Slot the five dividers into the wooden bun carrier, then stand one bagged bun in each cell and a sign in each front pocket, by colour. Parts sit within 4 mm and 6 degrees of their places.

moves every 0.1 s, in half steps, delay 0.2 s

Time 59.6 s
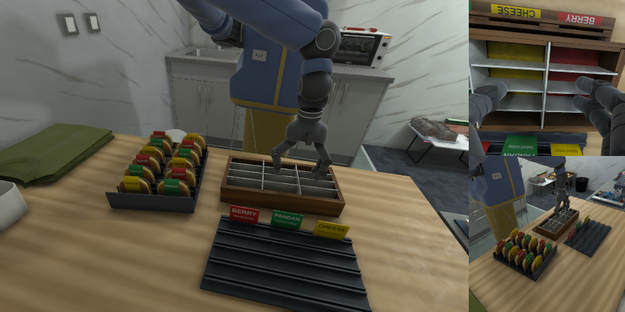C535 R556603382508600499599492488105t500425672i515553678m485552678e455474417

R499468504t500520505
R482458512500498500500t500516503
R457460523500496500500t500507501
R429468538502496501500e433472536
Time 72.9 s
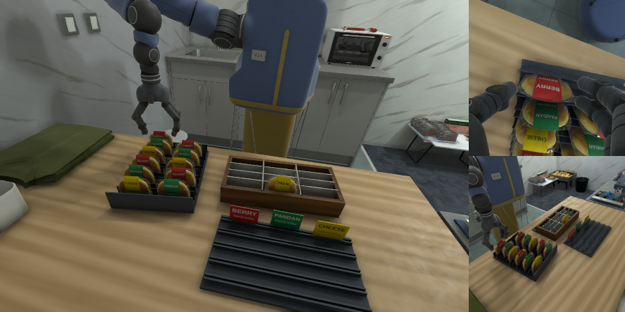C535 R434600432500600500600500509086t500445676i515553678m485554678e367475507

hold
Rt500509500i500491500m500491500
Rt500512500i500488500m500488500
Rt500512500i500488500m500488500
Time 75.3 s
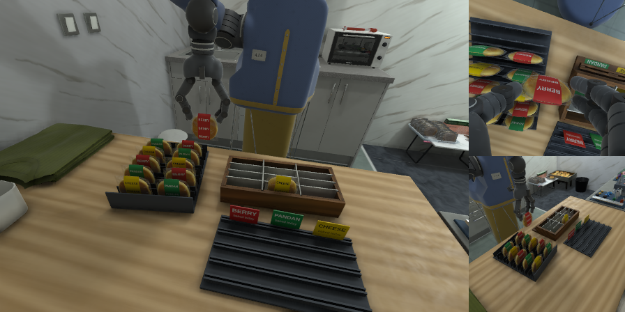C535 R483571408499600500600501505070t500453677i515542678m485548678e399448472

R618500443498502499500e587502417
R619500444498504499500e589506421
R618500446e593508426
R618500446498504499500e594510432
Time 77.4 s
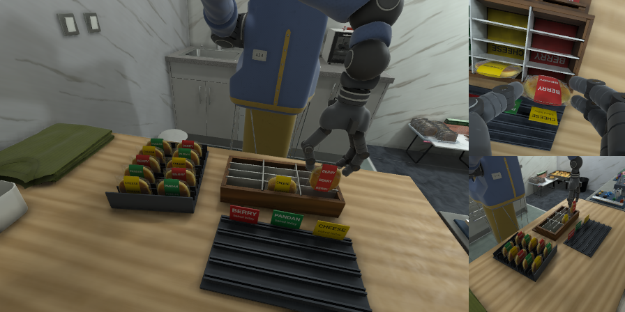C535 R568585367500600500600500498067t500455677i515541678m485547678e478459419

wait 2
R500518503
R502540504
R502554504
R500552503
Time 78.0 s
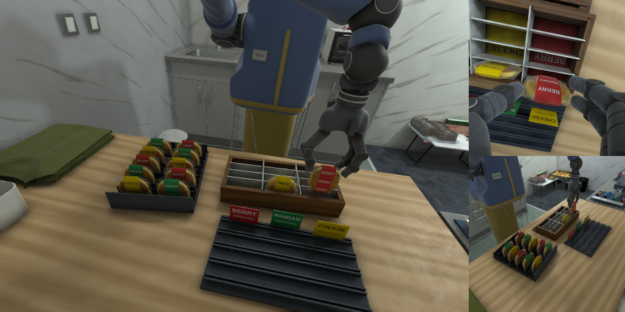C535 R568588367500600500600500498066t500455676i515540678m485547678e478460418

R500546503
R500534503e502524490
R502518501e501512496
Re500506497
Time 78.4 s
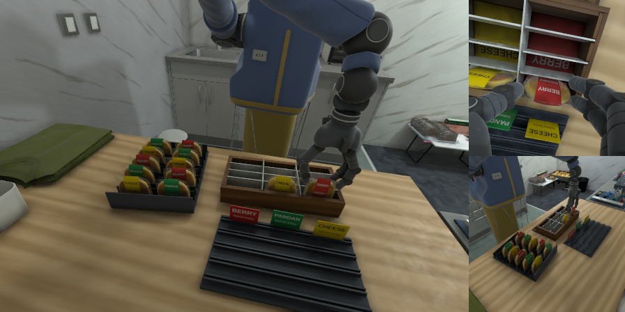C535 R568599368500600500600500497066t500455676i515540678m485547678e478468415

hold
hold
Rt500504500i500499500m500494499
Rt500501500m500498500
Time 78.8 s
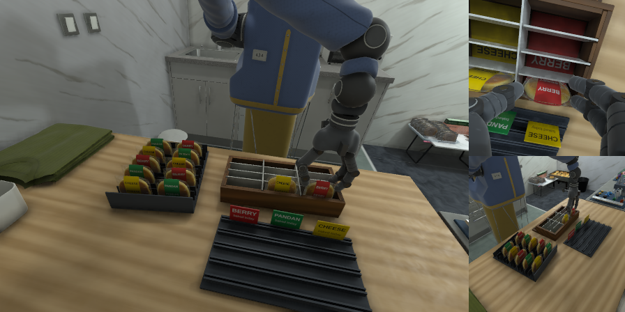C535 R568600367500600500600500497066t500455677i515540678m485546678e478469414

Rt500499500i500501500m500501500
Rt500498500i500503500m500503500
Rt500497500i500505500m500504500
Rt500496500i500506500m500504500
Rt500492500i500511500m500507500
Rm500504500
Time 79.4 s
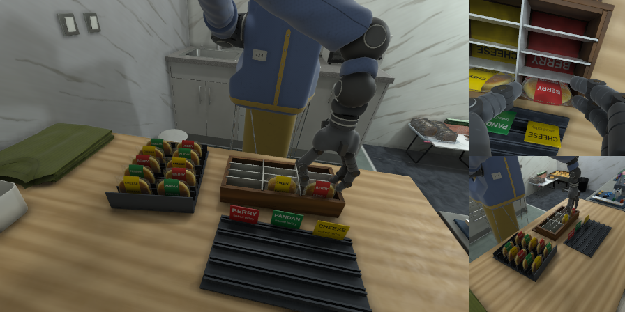C535 R568600367500600500600500497073t500452677i515544678m485550678e478469414

Rm500501500
hold
R500494503
R500472503
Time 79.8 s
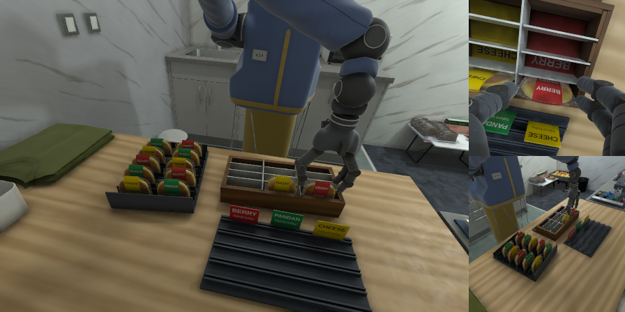C535 R568600367500600500600500497085t500445677i515552678m485554678e478469414

R498450503
R483442510
R461450521500498500500e457464523
R429466536e426468529
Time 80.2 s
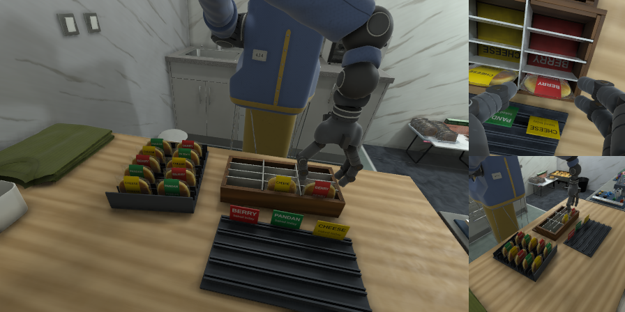C535 R567594368500600499600500498086t500445677i515553678m485553678e477466416

R402478549500496500500e403474534
R386490555e389484537
R382496557502496501500e388488541
R385500556502496501500e390492545
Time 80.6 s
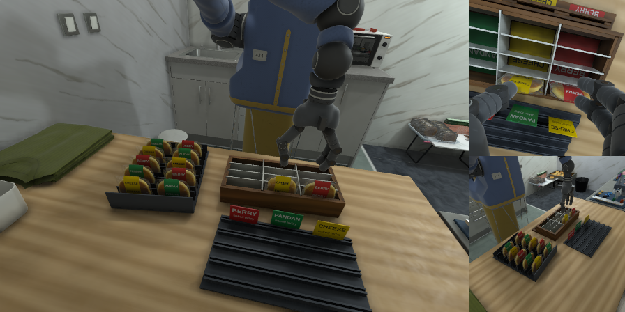C535 R548587377501600498600499500086t500445677i515553678m485553678e457457424

R387498557502496501500e391492551
R387498557502496501500e393494555
R384498558502496501500e397496560
R385500556502496501500e398498565
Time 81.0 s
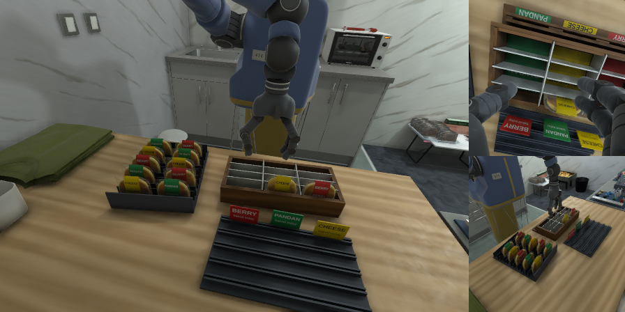C535 R523587389501600498600499503086t500445677i515553678m485553678e434455435

R385498556502496501500e401498572
R385500556503496502500e403502576
R387498557502496501500e407506581
R387498557500496503500e405508587
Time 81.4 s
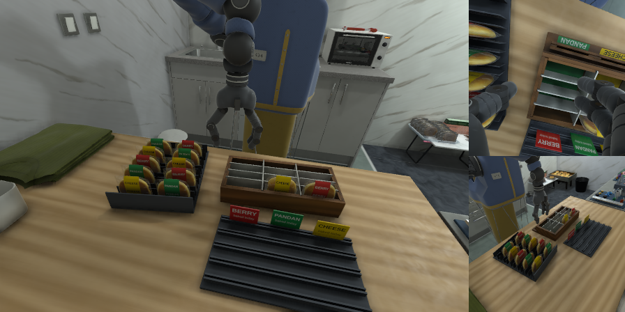C535 R498588401501600499600499506086t500445677i515553678m485553678e412455451

R388498556500496503500e410510591
R392504554e416516588
R402510549502498501500e425524582
R429520536e447528555
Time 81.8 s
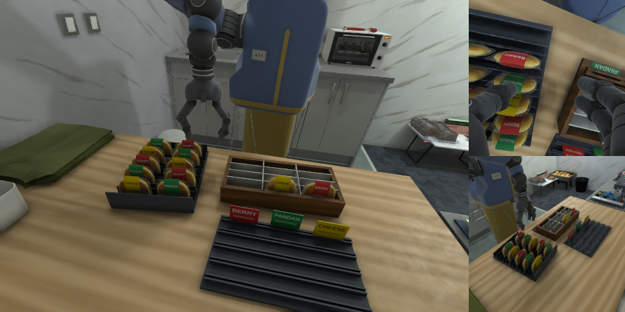C535 R474588412501600499600499509086t500445677i515553678m485553678e393456471

R459526520500498503500e470524525
R484518509
hold
hold
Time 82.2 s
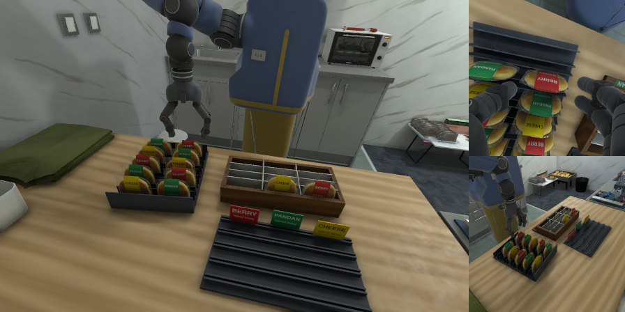C535 R463593417500600499600500510086t500445677i515553678m485553678e386461478

hold
hold
hold
hold
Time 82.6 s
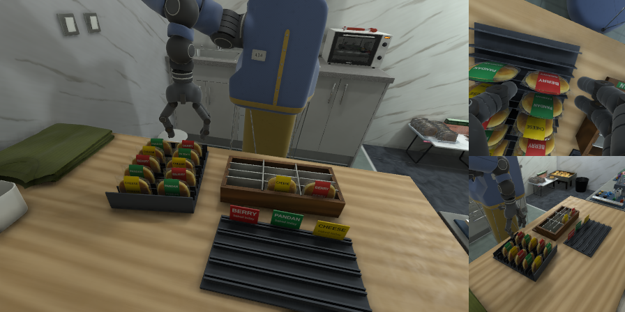C535 R463593418500600499600500510086t500445677i515553678m485553678e386460478

R504498501
hold
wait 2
R503514502501500498500
R504532501
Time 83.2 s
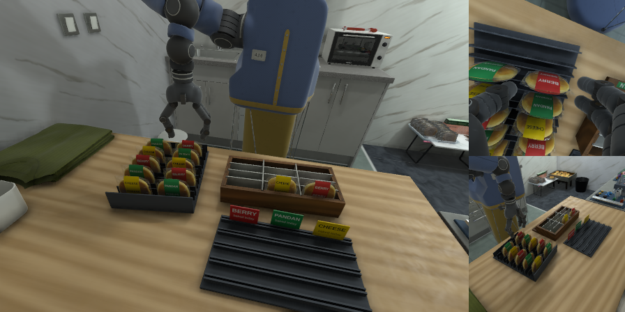C535 R463593417500600499600500510086t500445677i515553678m485553678e386460478

R504540501
R503532500
R503516502
hold
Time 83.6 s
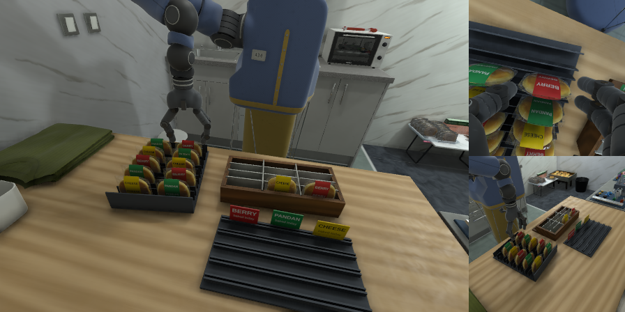C535 R464600417501600500600499510086t500445677i515553678m485553678e385465475

hold
R502498501
Rt500504500i500495500m500496500e499498502
Rt500512500i500488500m500488500
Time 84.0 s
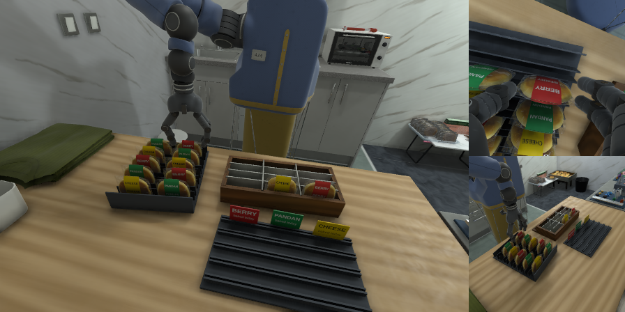C535 R464601418501600500600499510086t500445677i515553678m485553678e385466474

Rt500512500i500488500
Rt500501500i500501500m500500499
Rt500502499i500503500m500497499
Rt500503499i500502500m500496499
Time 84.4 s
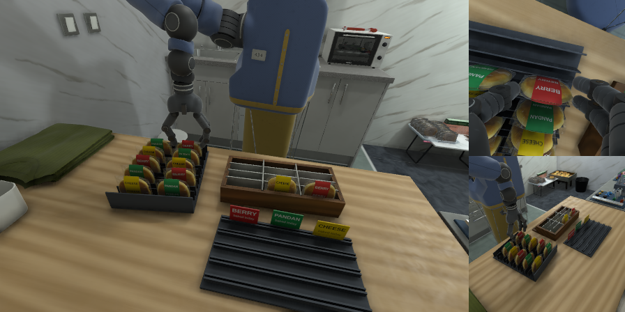C535 R464601417501600500600499510074t500450677i515543678m485550679e386465474

R502494501t500505500i500497500m500494500
R502476501t500505500m500494500
R504456501t500505500m500493500
R508434499i500498500
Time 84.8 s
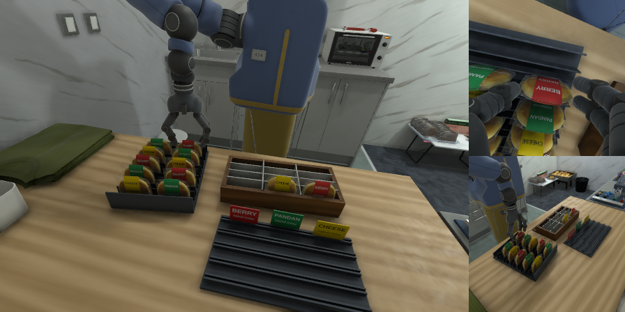C535 R464601417501600500600499510075t500451677i515545678m485550678e385464475

R515422496500502500500t500505500m500493500e512458525
R535424488
R558436480502502501500i500499500m500493500
R583454468502502501500
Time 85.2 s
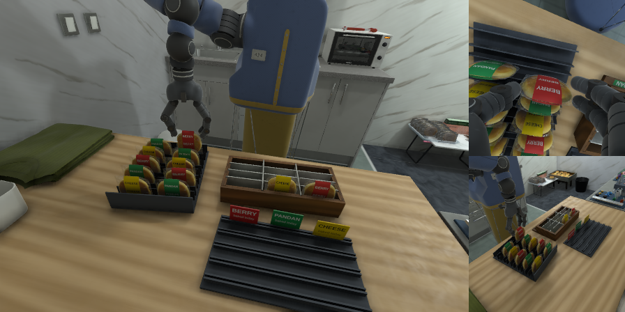C535 R465587417501600499600499509073t500451677i515543678m485549678e388456479

R601468461500504500500e570472432
R612484459500504500500e579480421
R617492458500504500500t500505499i500499500m500493499e583488416
R620498457e585498418
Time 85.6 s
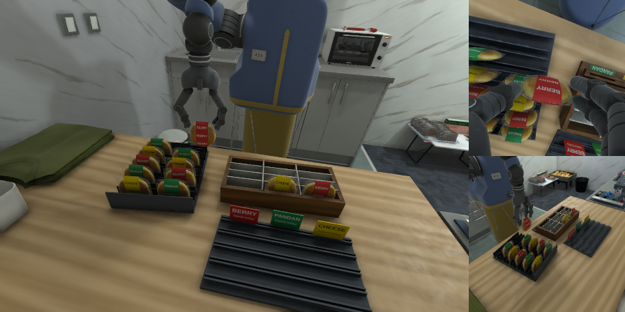C535 R483579410500600500600500507072t500452677i515542678m485549679e403449465

R619498456498504499500e587502422
R617500458498504499500e587506424
R617498458498504499500e589506428
R619500456498504499500e593510433
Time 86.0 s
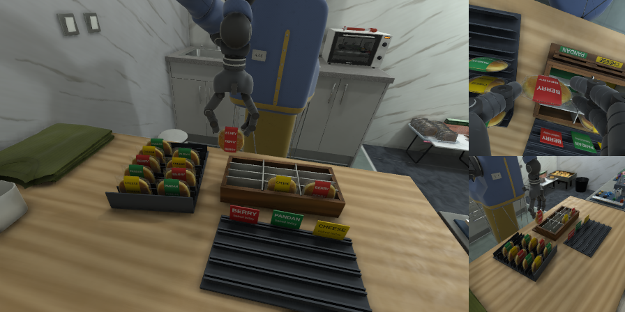C535 R508579400500600500600500504070t500452677i515542678m485549678e423448448

R619500456498504499500e597512438
R619500456498504499500e596514443
R619498456498504499500e598514447
R619500456498504499500e600516451
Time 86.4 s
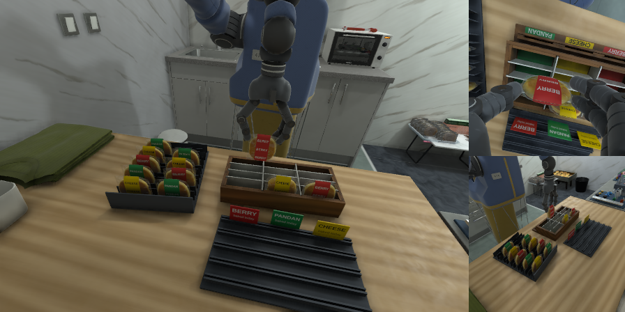C535 R532579391500600500600500501070t500453676i515542678m485548678e445449434

R617500458t500505500i500499500m500493500e601518456
R611508460498502499500e598522461
R597516466498502499500e587528466
R569524475498502499500e561530472
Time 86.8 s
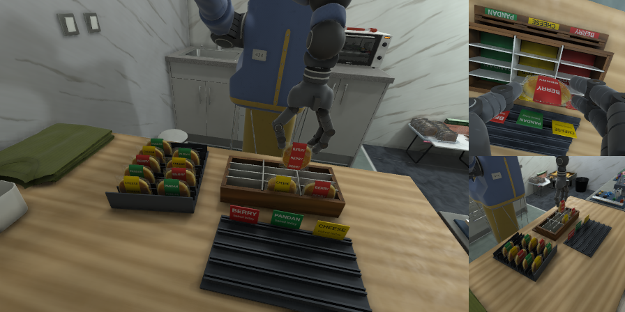C535 R554579382500600500600500499070t500453676i515542678m485548678e462451427

R539528486e534528480
R513518495e511518488
R504506501t500505499i500498500m500492499
hold
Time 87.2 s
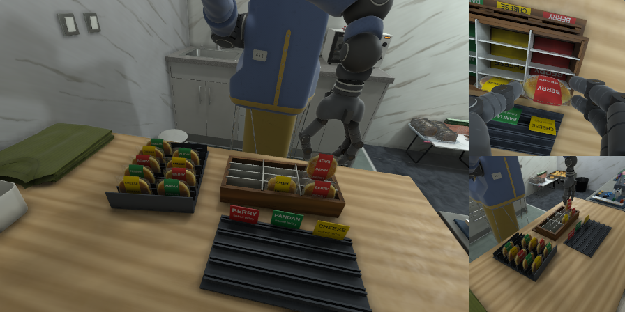C535 R569585376500600500600500498069t500454677i515541678m485548679e477457420

R500498503
hold
hold
Rt500506499m500492499
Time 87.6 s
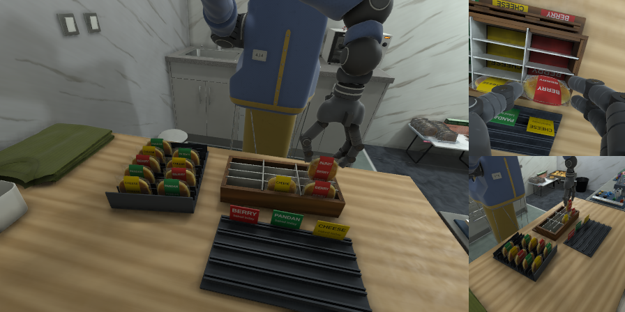C535 R569585376500600500600500498067t500454676i515540678m485547678e476457420

R500498503
hold
Ri500498499m500491499
R502498501
hold
R502510501
R502530501500498500500
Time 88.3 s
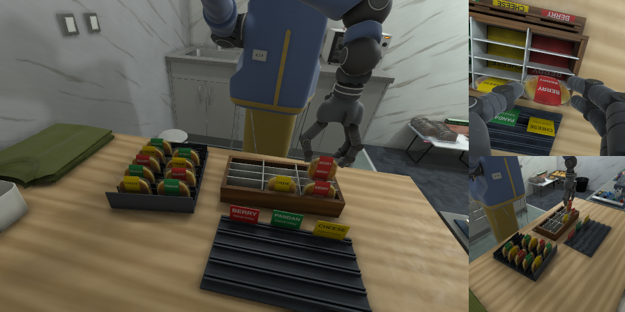C535 R569585376501600500600499498065t500455676i515538677m485546678e476457420

R503546502
R503554502
R503552502498500499500e500534483
R502542501e499526487
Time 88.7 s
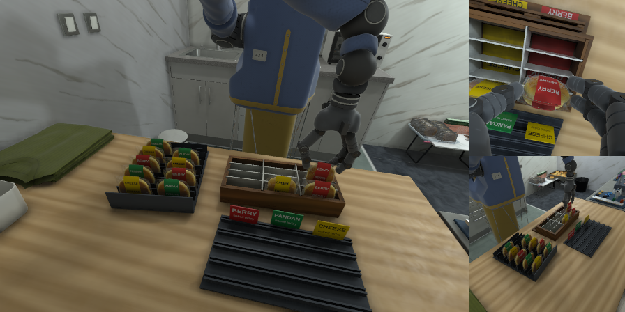C535 R569594376501600500600499499065t500455676i515538677m485546678e477463417

R499526502e499518492
R500510503
hold
hold
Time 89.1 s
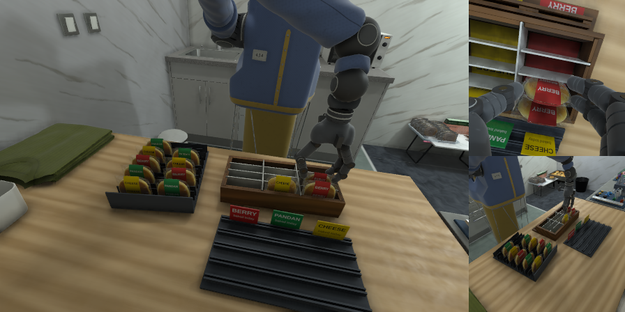C535 R569600376501600500600499499065t500455676i515538677m485546678e477466416

hold
R502498501t500505500m500494499
Rt500502500m500498500
Rt500499500i500501500m500501500
Rt500497500i500502500m500502500
Rt500496500i500504500m500503500
Rt500495500i500505500m500504500
Rt500492500i500513501m500508500
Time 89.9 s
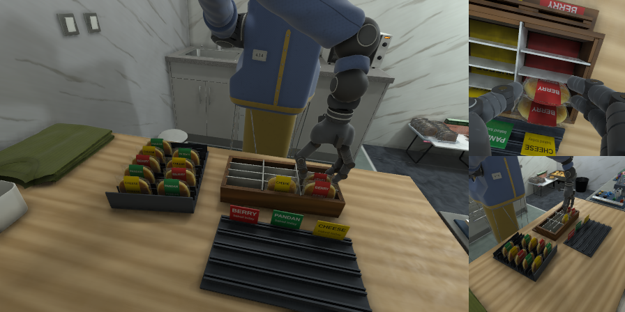C535 R569600376501600499600499499067t500453676i515538677m485547678e477466416

Rt500494500i500512501m500506500
Rm500502500
Ri500504500
R502494501i500502500
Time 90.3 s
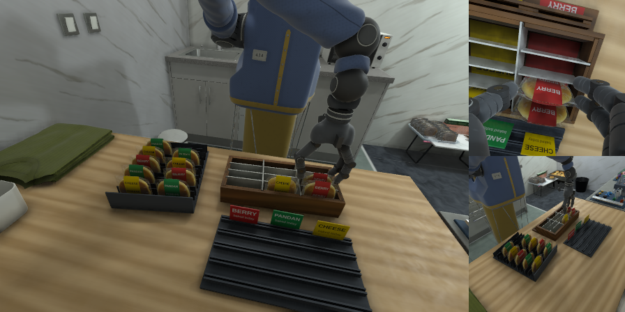C535 R569600376501600499600499499083t500446676i515549678m485554678e477466416

R500472503
R493446503
R470436511500498500500
R441446518e442462530
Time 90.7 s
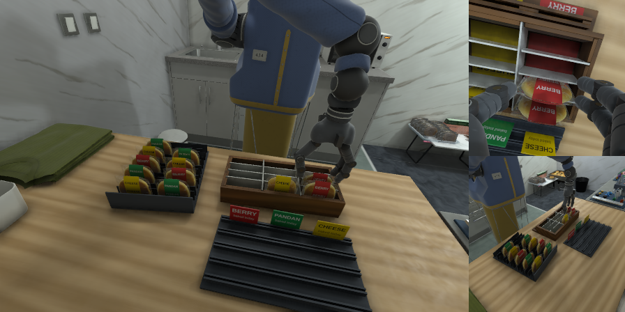C535 R569597376501600499600499499086t500445676i515553678m485554678e475463417

R407462525e414468535
R383480531502498501500e393478538
R371492534502496501500e385486542
R370498536502496501500e387490546
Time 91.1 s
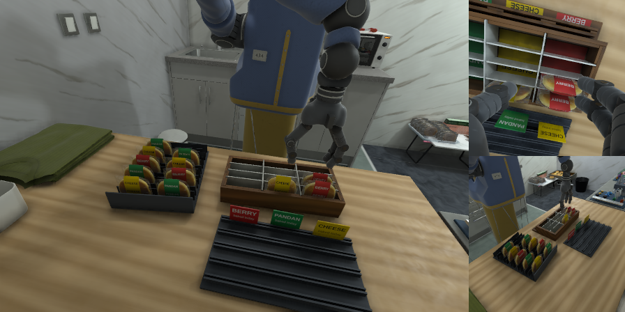C535 R554587380501600499600499500086t500445676i515553678m485554678e459456425

R372500537502496501500e390494550
R372498537502494501500e391494555
R373500535e394496560
R371498534502496501500e398498565
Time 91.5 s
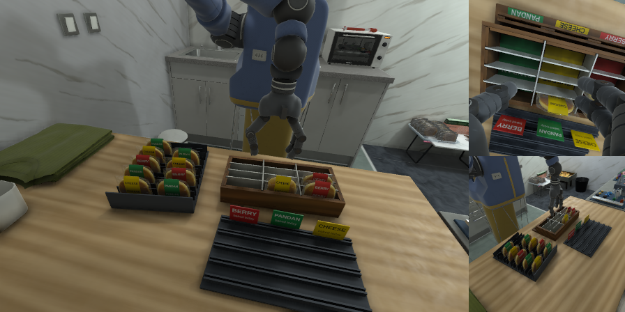C535 R527587388502600499600499503086t500445676i515553678m485554678e435453436

R373500535500496503500e400502569
R373500535500496503500e404504574
R373500535500496503500e409506578
R374498534502496501500e411508582
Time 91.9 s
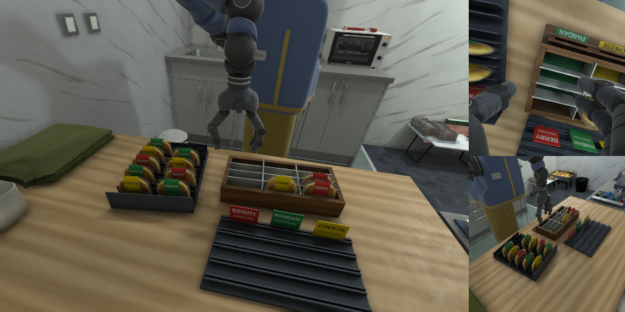C535 R503587394502600499600499506086t500445676i515553678m485554678e418453447

R378504534502496501500e417512581
R388510531500498503500e425522572
R418520523500498503500e437542544
R452526513e450556519
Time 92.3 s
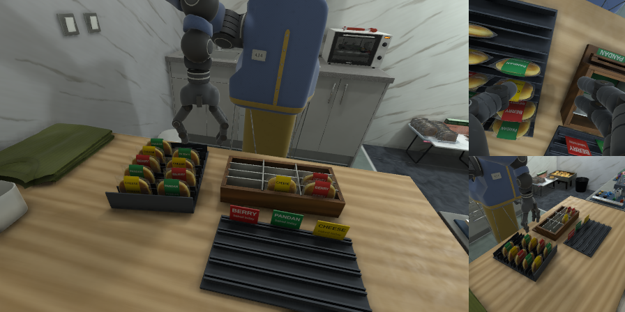C535 R476588401502600499600498509086t500445676i515553678m485554678e399454465

R482520505e473542500
Re490520498
R503496502
hold
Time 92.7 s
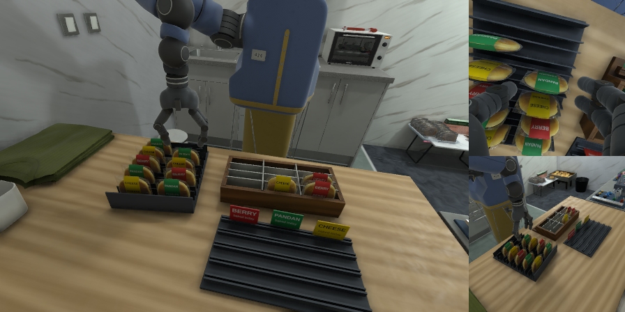C535 R463593404501600500599499510086t500445676i515553678m485554678e389463472

hold
hold
R503498500
R506498499
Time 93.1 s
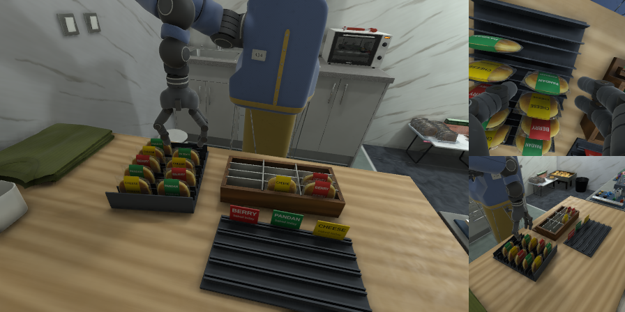C535 R463593405501600500600499510086t500445676i515553678m485554678e388463472

hold
hold
hold
R503514502
